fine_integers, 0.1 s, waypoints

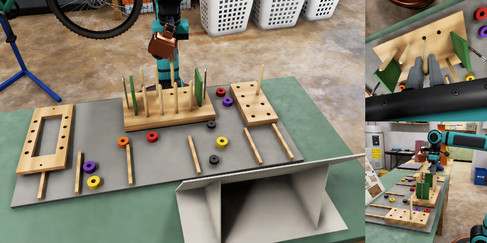R 418 21 203, 0 0 -100, 0 100 0, 11. Camera 1290 28 749, -72 2 -70, 4 100 -1
41815,2110,20347,-13,-31389,-77,1106

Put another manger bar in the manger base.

41696,1511,18872,3,-31388,-13,7
